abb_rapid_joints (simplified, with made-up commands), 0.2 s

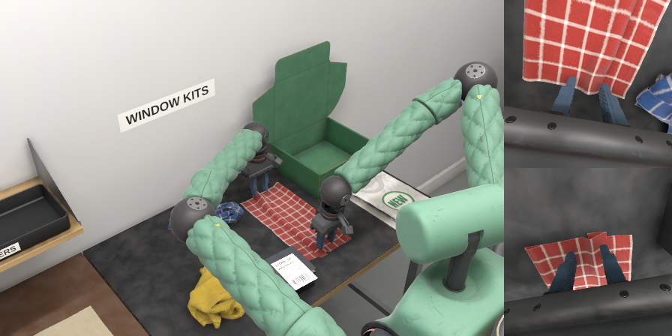R joints -52 138 49 137 93 -61 85, 545 -152 38, 11 1 -99, -1 100 1, 36. L joints 98 5 -102 67 107 -86 61, 868 -162 35, -12 1 -99, -1 100 1, 36. Torso joints 491. Base. Camera -288 776 1223, 63 -50 -59, -63 -78 -2
T_ROB_R: MoveAbsJ [-52.2,137.7,49.4,137.0,93.0,-61.1,85.2], v10, fine, tool0;
T_ROB_R: g_MoveTo 36.0;
T_ROB_L: MoveAbsJ [97.9,5.2,-102.0,67.4,107.0,-85.9,61.0], v10, fine, tool0;
T_ROB_L: g_MoveTo 35.6;
Set_torso [491.2];
Set_base [0.0,0.0,0.0];

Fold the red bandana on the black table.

T_ROB_R: MoveAbsJ [-52.1,137.7,49.3,137.0,93.0,-61.1,85.2], v10, fine, tool0;
T_ROB_L: MoveAbsJ [97.8,4.9,-101.9,67.2,106.9,-85.9,61.0], v20, fine, tool0;
